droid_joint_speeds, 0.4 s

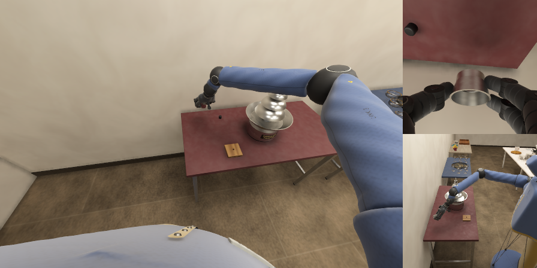R joints 90 7 -102 80 -50 -24 40, 948 241 172, 53 29 -80, -47 88 1, 44, tips 0 -35 176, 15 30 178, -15 34 178. Torso joints 677. Base. Camera 134 20 771, 64 19 -74, 28 -96 0

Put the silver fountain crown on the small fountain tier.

[0.19, 0.27, 0.08, 0.31, -0.25, 0.00, 0.26, 0.81, 0.000, 0.000, 0.000, 0.000, 0.000, 0.000, 0.000, 0.000, 0.000, -0.006, 0.000, 0.000, 0.000]
